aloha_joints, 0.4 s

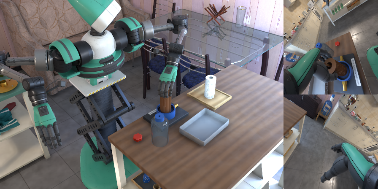R joints 79 120 -65 131 -96 58 -147, 370 -449 210, 0 1 -100, 97 -25 0, 96, tips 15 -12 123, 21 106 124, 4 106 125, -13 107 122, -28 104 102. L joints 104 69 -94 125 103 -55 -16, 415 127 166, -1 0 -100, -36 93 0, 53, tips 15 -13 124, 21 -81 125, 4 -82 126, -13 -82 122, -28 -79 110. Torso joints 228. Base. Camera 1259 -702 968, -64 52 -57, 65 76 -5
[1.820, 1.207, -1.632, 2.177, 1.794, -0.956, -0.281, 0.56, 0.015, -0.013, 0.124, 0.021, -0.081, 0.125, 0.004, -0.082, 0.126, -0.013, -0.082, 0.122, -0.028, -0.079, 0.110, 1.387, 2.095, -1.129, 2.293, -1.678, 1.013, -2.561, 1.00, 0.015, -0.012, 0.123, 0.021, 0.106, 0.124, 0.004, 0.106, 0.125, -0.013, 0.107, 0.122, -0.028, 0.104, 0.102, 0.228, 0.000, 0.000, 0.000]

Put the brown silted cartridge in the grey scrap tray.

[1.816, 1.209, -1.634, 2.180, 1.790, -0.952, -0.281, 0.36, 0.019, -0.055, 0.112, 0.020, -0.059, 0.121, 0.005, -0.071, 0.123, -0.013, -0.079, 0.122, -0.027, -0.080, 0.109, 1.386, 2.094, -1.129, 2.293, -1.678, 1.014, -2.561, 1.00, 0.015, -0.012, 0.123, 0.021, 0.106, 0.124, 0.004, 0.106, 0.125, -0.013, 0.107, 0.122, -0.028, 0.104, 0.102, 0.228, 0.000, 0.000, 0.000]
